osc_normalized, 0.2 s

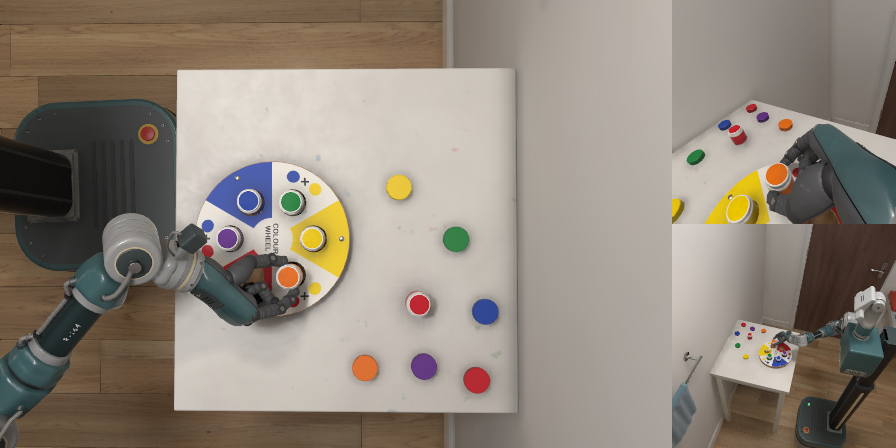R 491 -212 69, 70 23 -67, 31 -95 -1, 19, tips 15 23 124, 15 68 125, 7 45 63, -10 42 56, -22 41 51. Camera 589 -172 1052, -2 3 -100, 100 -4 -3

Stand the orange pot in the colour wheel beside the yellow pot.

[-0.002, 0.003, -0.015, 0.003, 0.001, -0.013, 0.94, 0.000, 0.000, 0.000, 0.000, 0.000, 0.000, 0.000, 0.000, 0.000, 0.000, 0.000, 0.000, 0.000, 0.000, 0.000]
